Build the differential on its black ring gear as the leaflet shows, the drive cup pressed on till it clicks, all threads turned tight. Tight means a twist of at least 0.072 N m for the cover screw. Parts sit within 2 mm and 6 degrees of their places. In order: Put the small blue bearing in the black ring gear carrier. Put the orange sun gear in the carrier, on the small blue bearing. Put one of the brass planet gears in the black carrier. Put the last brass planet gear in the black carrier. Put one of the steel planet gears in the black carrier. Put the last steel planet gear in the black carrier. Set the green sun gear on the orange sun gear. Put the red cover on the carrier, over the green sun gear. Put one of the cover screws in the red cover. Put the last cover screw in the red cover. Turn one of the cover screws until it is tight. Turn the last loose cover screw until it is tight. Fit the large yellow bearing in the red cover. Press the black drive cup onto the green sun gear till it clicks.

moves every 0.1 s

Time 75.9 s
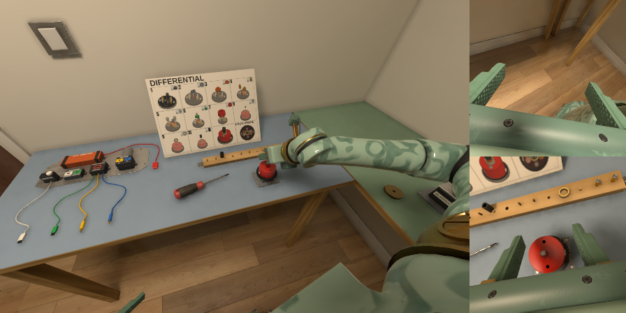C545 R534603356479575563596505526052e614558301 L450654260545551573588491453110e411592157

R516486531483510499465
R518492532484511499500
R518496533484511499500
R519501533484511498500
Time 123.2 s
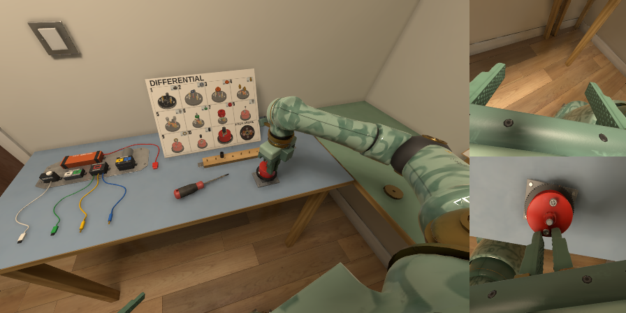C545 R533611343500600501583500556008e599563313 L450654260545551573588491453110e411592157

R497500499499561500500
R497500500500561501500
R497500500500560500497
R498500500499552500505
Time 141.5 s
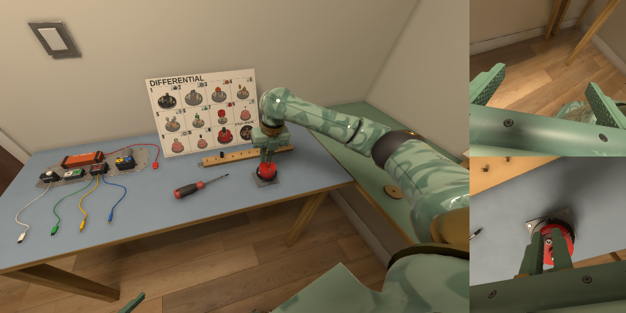C545 R530611355500600500597500525013e591564317 L450654260545551573588491453110e411592157

R497499498501439500500
R498499498501439500500e495512497
R499500498500466500493
R500501500500513500500
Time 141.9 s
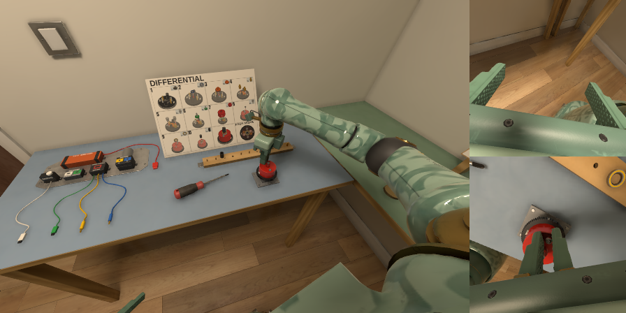C545 R529611355499600500553500585013e589568316 L450654260545551573588491453110e411592157

R502500502500548500500
R503500502499560500500
R503499501499561500500
R504499501499560500500
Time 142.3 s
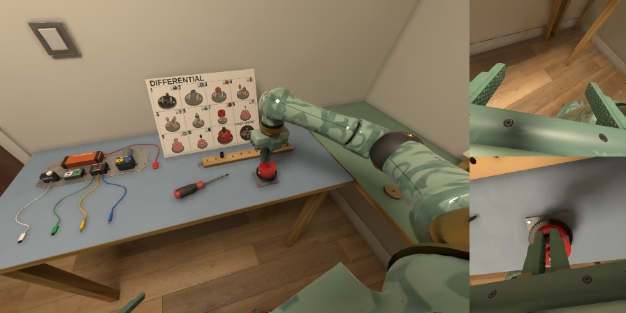C545 R530611355500600500597500523008e591564317 L450654260545551573588491453110e411592158

R503499500500560500500
R503499499500561500500
R502499499500535500505
R500499500500487500500
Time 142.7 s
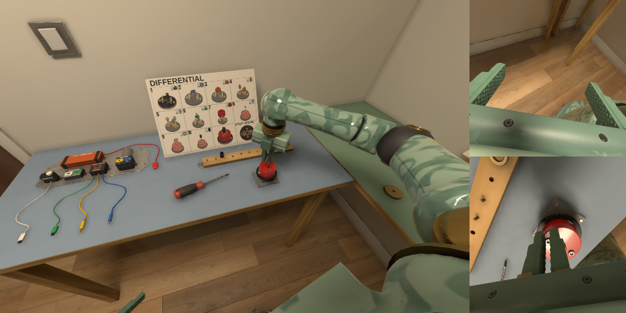C545 R531611355500600500587500450013e593560318 L450654260545551573588491453110e411592157

R498499501500452500500
R497500500500441499500
R497500499501439500500e494512498
R497500498501439500500
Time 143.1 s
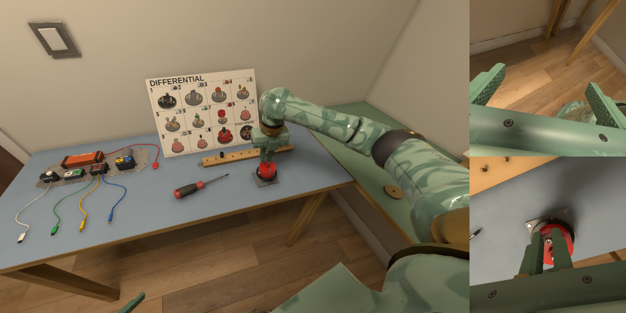C545 R530611355500600500599500514013e591564317 L450654260545551573588491453110e411592157

R497500498501439500500
R497500498501439500500
R499500498500466500493
R501500500500513500500
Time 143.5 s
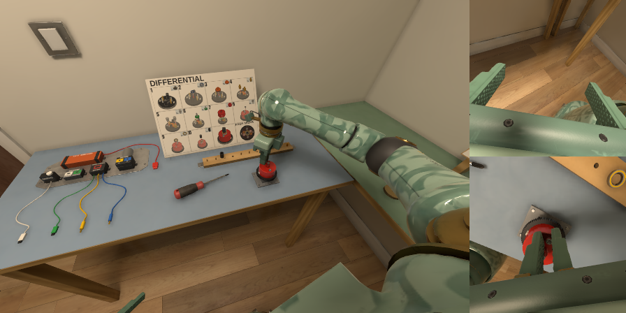C545 R529612355500600500554500584012e589567317 L450655260545551573588491453110e411592158

R502499502500548500500
R503499502499560500500
R503499501499561500500
R503499500500561500500
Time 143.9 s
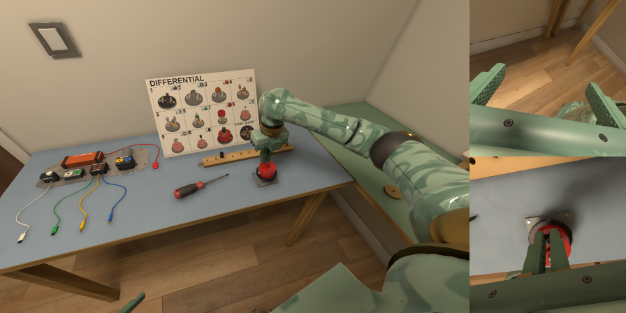C545 R530612356500600500597500523008e591563317 L450655260545551573588491453110e411592158

R503499499500561500500
R503499499499560500500e504495500
R502499499499534500505
R500499500500487500500
